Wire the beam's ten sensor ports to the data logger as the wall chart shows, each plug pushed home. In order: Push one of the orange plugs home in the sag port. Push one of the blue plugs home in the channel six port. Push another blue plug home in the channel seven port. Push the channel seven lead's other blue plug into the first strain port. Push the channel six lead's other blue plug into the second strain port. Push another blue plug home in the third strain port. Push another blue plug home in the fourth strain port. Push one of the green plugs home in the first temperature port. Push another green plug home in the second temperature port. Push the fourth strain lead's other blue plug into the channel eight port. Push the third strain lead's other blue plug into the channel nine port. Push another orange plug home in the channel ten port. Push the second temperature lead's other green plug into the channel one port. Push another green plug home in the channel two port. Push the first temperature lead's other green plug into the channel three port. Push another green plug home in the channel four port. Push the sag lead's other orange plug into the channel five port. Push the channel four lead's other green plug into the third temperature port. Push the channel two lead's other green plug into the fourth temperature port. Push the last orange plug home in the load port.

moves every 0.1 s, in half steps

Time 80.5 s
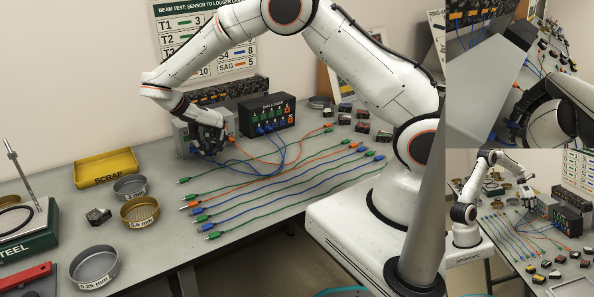C529 R477623468498600504591500542009t521551677i533581678m509581678r486561579l469559572e533512406

R497498513
R491498524500498502500t502521493m499490495
R491498524
R494496518l501499501
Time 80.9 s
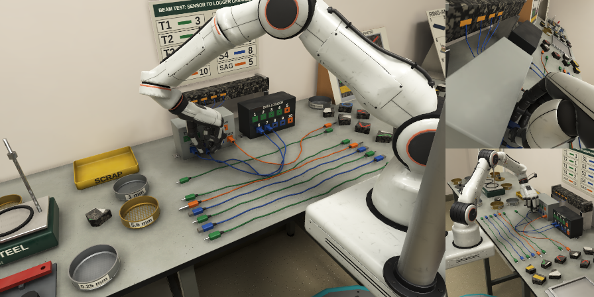C529 R475623472498600504591500542009t521551677i533582678m509581678r485562579l468560572e532515408

R496498511
R498498509
R499498506
R499498506
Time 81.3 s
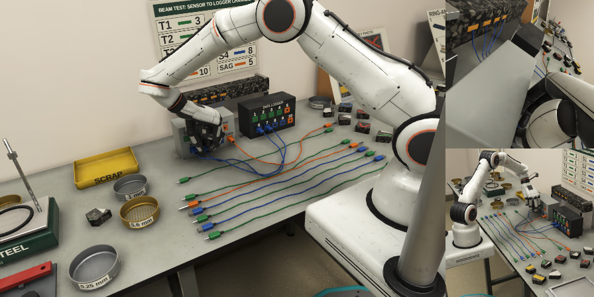C529 R474623475498600504591500542009t521551677i533582678m509581678r485562579l469559572e531516409

R499498506
R499498504
Rt502522492i499490496m499489495
R500498502t503525491i498488495m499488494
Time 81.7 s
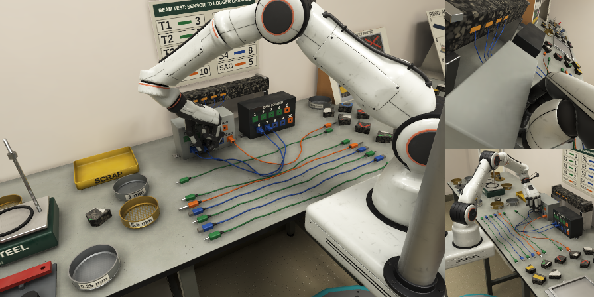C529 R474623475498600504591500542009t521551677i533581678m509581678r485562579l469559572e531517409

Rt503528490i498487495m499486494
Rt504529489i497486495m499485493
hold
R499496504502506502500
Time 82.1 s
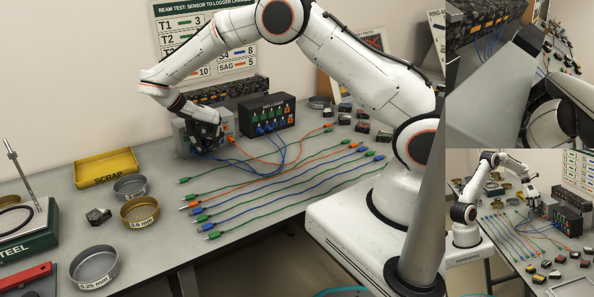C529 R473623475498600504591500542009t520551677i533581678m508581678r485562579l469559572e531517410

R497496507500510502500
R497498507500508500500
R498498509500506500500
hold
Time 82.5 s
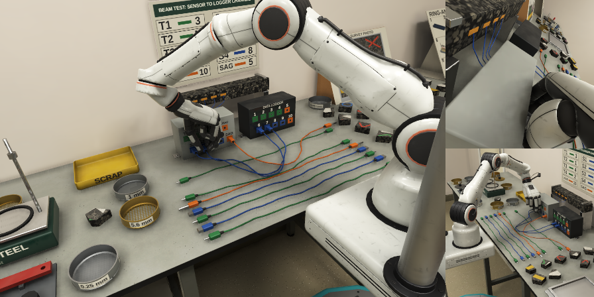C529 R473623476498600504593500536008t520551677i533581678m508581678r485562579l469559572e529520411

hold
hold
Rt502515496i499493498m500492497
Rt500501500i500499500m500499500l500500501
Rt500499500i500501500m500501500l500500501
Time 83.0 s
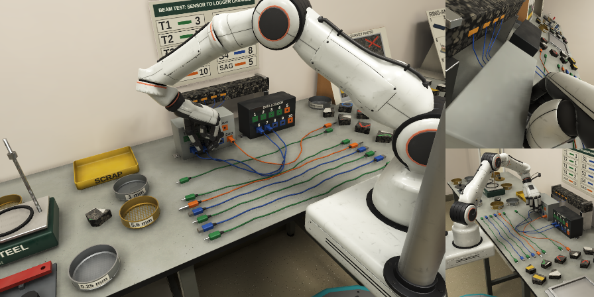C529 R473623476498600504593500536011t519550677i533582678m508582678r485562579l468559573e529520411

Rt500499500i500502500m500501500l501500500
Rt501498499i500502499m500502499l501500500
Rt501498500i500502500
Rt502498500
Rt502497500
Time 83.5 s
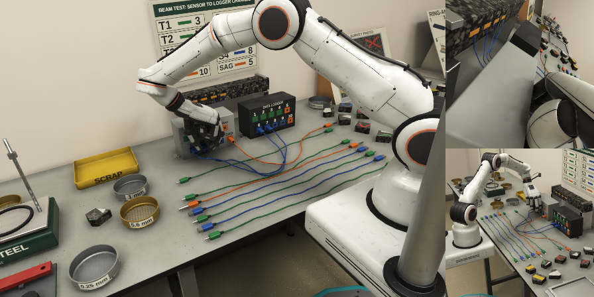C529 R473623477498600504593500536014t519550676i533585678m508585678r485562579l468559572e529520411

R503500495
R506504489t502497501
R505506487t501497501i500499499
R504504491t500498501i500499500m501500500r501495514l502496512
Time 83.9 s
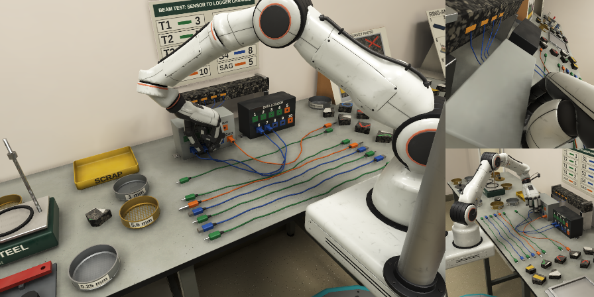C529 R473624475498600504593501536013t522550676i533584677m508585677r485561580l469559573e530519411

Ri501500500r501496510l501497508
Rt499497501
Rt499496501r500500503l500500503
Rt499497500i500496500m500496500r500500504l501499504
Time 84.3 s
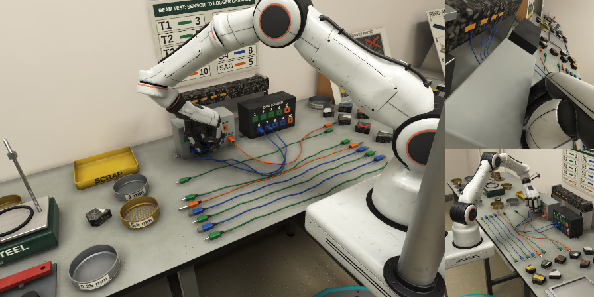C529 R473624475498600504593501536013t523550676i534585678m509585677r486557591l469556583e530519410

hold
Rt499497501i500501500m500496500
Rm500495500
Rt499501500i499497499m500499499
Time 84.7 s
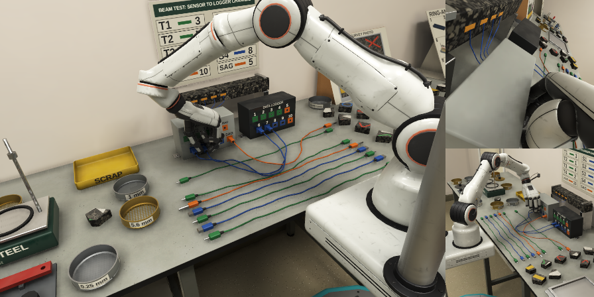C529 R473624475498600504593501536011t523550676i534584678m509580678r486558593l470555585e530519410

Rt500512496i498490498m499494497r500500497l500501497
Rt501523492i498486496m499490494r500500496l501500496
Rt502526490i497486495m499488494r500500496l501501496
R500496500t502526490i497485494m499488494r500500496l501501496
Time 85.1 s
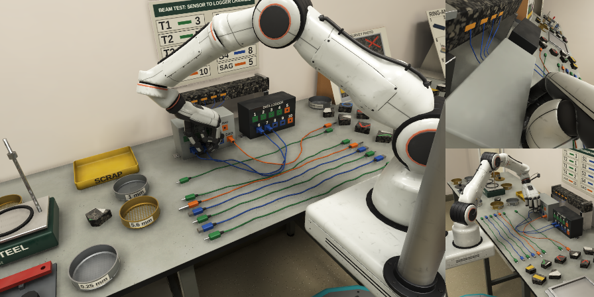C529 R473624475498600504593500536007t523552675i533582678m508579677r486557589l470556580e530519410

R494494501r500500496l501501496
R491494506r499501496
R492494512r499501496l500501497
R491494516
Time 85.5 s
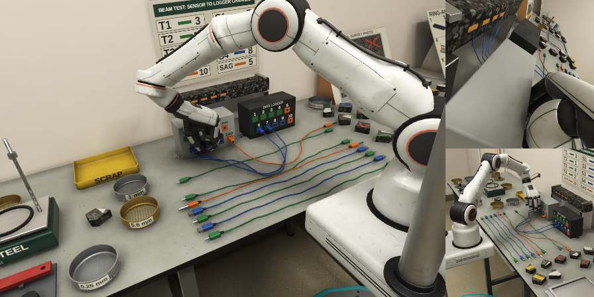C529 R472624475499600503594500535007t522553675i533583678m508578676r486558584l470557576e529520411

R490496519m500488495r500501496l500501497
R490496521
Ri498483494r500502497l500501498
hold
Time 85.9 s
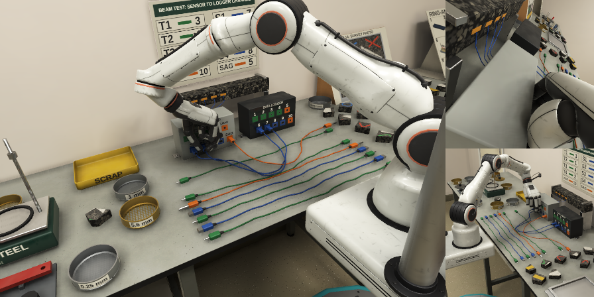C529 R472624476499600503594500535007t522553675i534583678m508579677r486560580l469559573e528522412

R492494512
hold
R494496509t502522492i497485495m500489495r499501500
R499496506t501511496i498492497m501496497r500498503l500500504
R503498503t500498500i499500499m501505500r500498507l502496507
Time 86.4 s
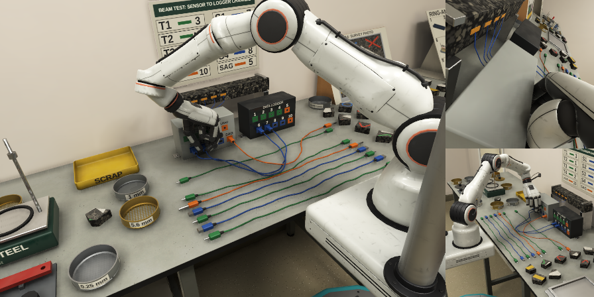C529 R472624476498600504593500536008t522553675i533583678m509580677r486559582l469558575e528521411

R502498502t499493502i500503500m501507501r500498512l501498506
Rt499492502i500503500m500507502r500499509l500499503
R502496502t499492502m500505501r500500506l500500502
R504494499t500491502i500502500l500500502
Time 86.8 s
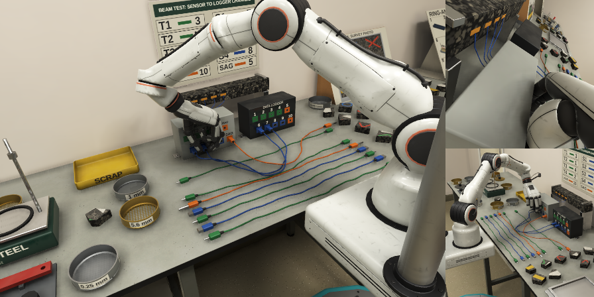C529 R472624477498600504593500536016t521550676i533587678m509588678r486557593l469556581e529520411

R504488499t500491502m500499500r500500501l501500502
R505474493500498502500t500491502l500500502
R507456484500494502500i500499500l500500502
R510454471500486500500l500500502
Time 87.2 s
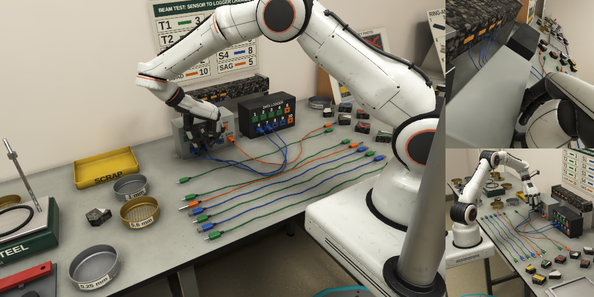C529 R473617474497600504592501539024t521542678i533587678m509587678r486557594l469556583e531516409

R512470459500474498500t500501500
R512486448500466498500t500504499l501499501
R513494446502462500500t500505499
R513498446502462500500
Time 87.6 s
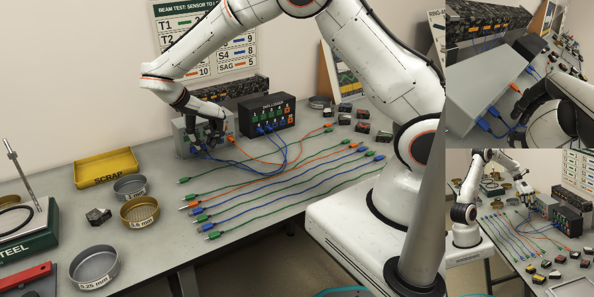C529 R476615463497600504578500562020t521545677i533587678m509587678r486557594l470555585e539505401

R512498448500464500500
R512498448500464500500
R512498448500464498500
R512498448500464498500
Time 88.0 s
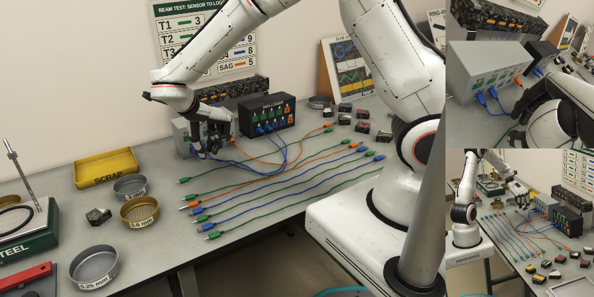C529 R478615452497600503558500581019t521546677i533587678m509587678r486557594l470555585e547497392

R512498448498462500500
R511498447498462500500
R512498448500464500500
R512498448500464500500
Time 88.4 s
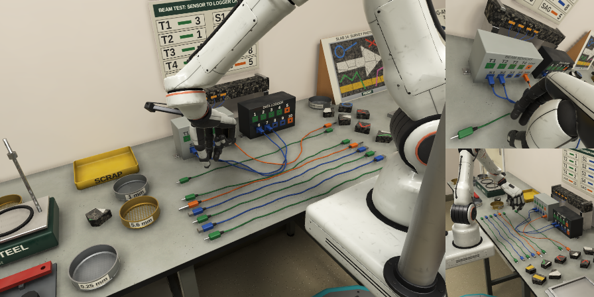C529 R480615441496600502532500595019t521546677i533587678m509586678r486557594l470555585e556491386

R512498448500464500500
R512500448498464500500
R510502449498464500500
R510500451500464500500
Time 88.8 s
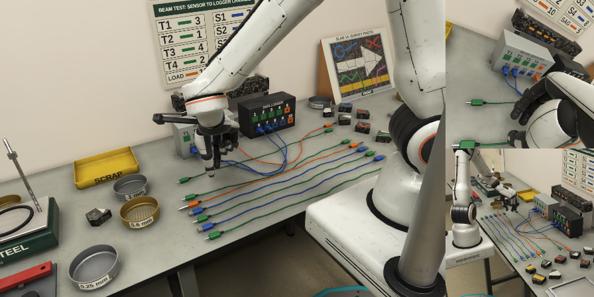C529 R482616429496600501505499600019t521546677i533587678m509586678r486557594l470555585e566487381

R510500451500462500500
R512502450498462500500
R512504450498464500500
R510504451498464500500
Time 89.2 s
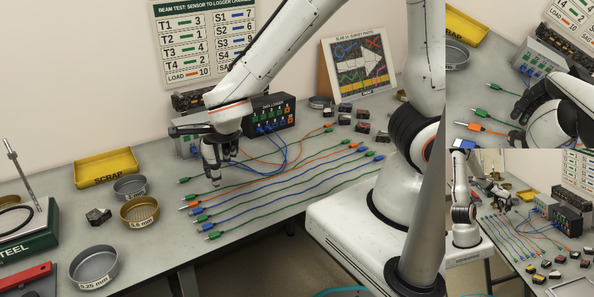C529 R484617418496600500476499597019t521546677i533587678m509586678r486557594l470555585e575484378

R508504453498464500500
R510504459498470500500
R508504470498478500500
R505502483498488500500
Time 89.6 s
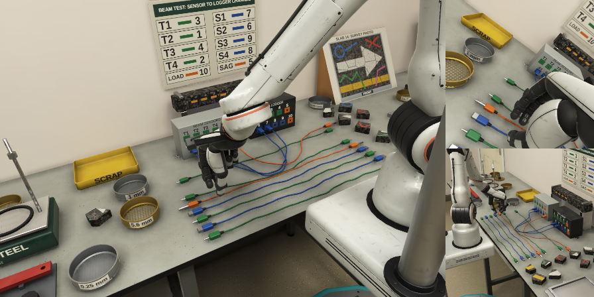C529 R485618410497600499457499590019t521546677i533587678m509586678r486557594l470555585e582483377

hold
hold
R502498502500500500500
hold
hold
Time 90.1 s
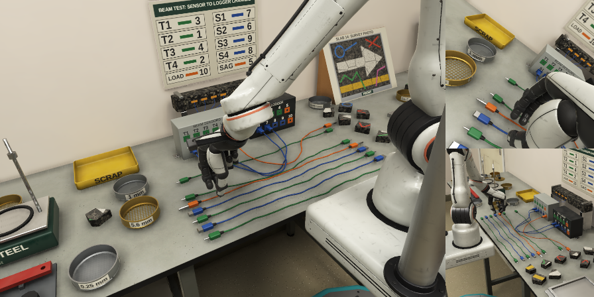C529 R485618409497600499456500590019t521546677i533587678m509586678r486557594l470555585e582483377

hold
hold
R500500502
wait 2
R502498502
hold
R500500500
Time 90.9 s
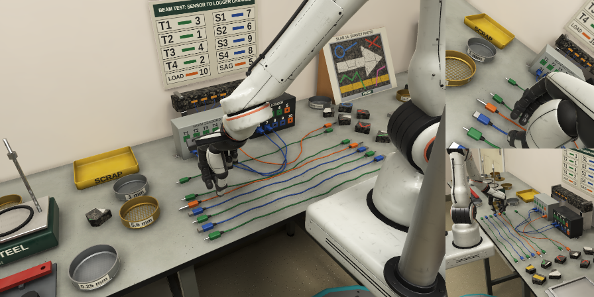C529 R485618410497600499456500590019t521546677i533587678m509586678r486557594l470555585e582483377

R493512495
R486526491
R481532490
R481532490
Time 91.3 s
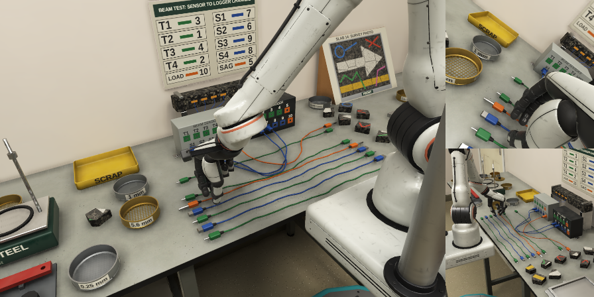C529 R482624408497600499456500590019t521546677i533587678m509586678r486557594l470555585e575484377

R489530494
R493526497
R491516494
R484510491
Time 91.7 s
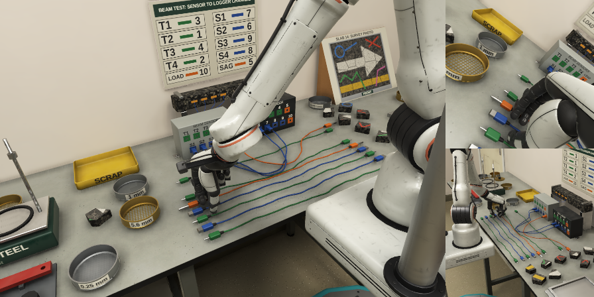C529 R479629406497600499456500590019t521546677i533587678m509586678r486557594l470555585e568486377

R479504490
R475500489
R475498489
R481500490
